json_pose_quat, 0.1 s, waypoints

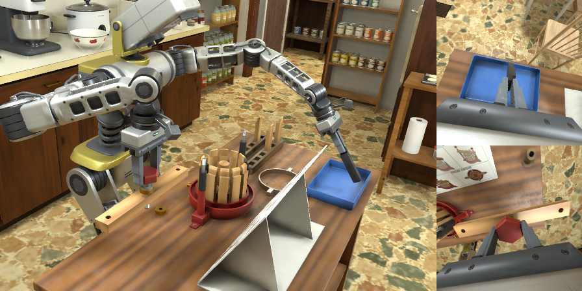R 387 -393 278, 0 0 -100, -3 -100 0, 48. L 687 301 150, 60 -3 -80, -5 -100 0, 8. Base. Camera 891 -1066 764, -40 81 -44, 88 47 7
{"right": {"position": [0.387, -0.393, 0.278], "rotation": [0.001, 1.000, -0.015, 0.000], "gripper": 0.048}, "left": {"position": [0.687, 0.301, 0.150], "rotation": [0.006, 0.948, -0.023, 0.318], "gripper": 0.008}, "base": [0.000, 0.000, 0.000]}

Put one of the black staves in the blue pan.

{"right": {"position": [0.386, -0.393, 0.281], "rotation": [0.002, 1.000, -0.013, 0.000], "gripper": 0.038}, "left": {"position": [0.687, 0.299, 0.124], "rotation": [0.007, 0.948, -0.024, 0.318], "gripper": 0.000}}
